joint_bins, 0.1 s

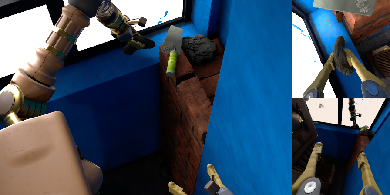R joints 146 5 -1 116 -117 72 -138, 386 -78 306, -18 89 -42, 98 11 -18, 100. L joints 123 27 -33 95 85 -36 54, 465 526 88, 46 -10 -88, -21 -98 0, 18. Torso joints 512. Camera 183 -370 1366, 15 46 -88, 93 -37 -3

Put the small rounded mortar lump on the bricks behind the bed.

127 128 128 128 128 128 128 255 138 119 121 134 120 122 138 43 129
